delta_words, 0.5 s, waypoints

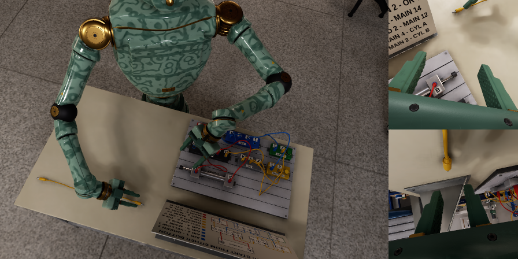R -134 1208 236, 81 57 -13, 16 -1 99, 30. L 72 1012 360, -48 82 -33, -57 -1 82, 72. Base. Camera 2083, 8 90 42, 100 -9 0

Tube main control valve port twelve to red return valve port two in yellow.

R down 38 away 2 cw 9 L right 0 B500500500
